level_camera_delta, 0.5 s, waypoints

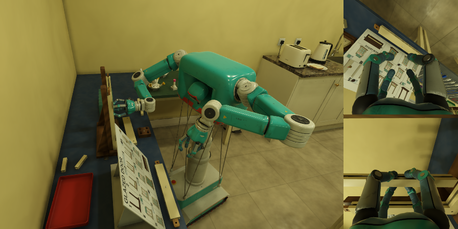R -289 617 966, -95 0 -32, 23 70 -67, 24, tips 0 -18 122, 20 0 122, 0 19 122, -19 0 122. L 112 597 643, -32 95 -3, 94 33 9, 42, tips 0 27 123, 27 0 123, 0 -28 123, -28 0 123. Base. Camera 1585, 4 55 84, 100 -7 0

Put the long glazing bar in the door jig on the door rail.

R498513501500500501485t500520488i466502474m502467476r532502477 L500500500500500500499t500500500i500500500m500499500r499500500 B500500500
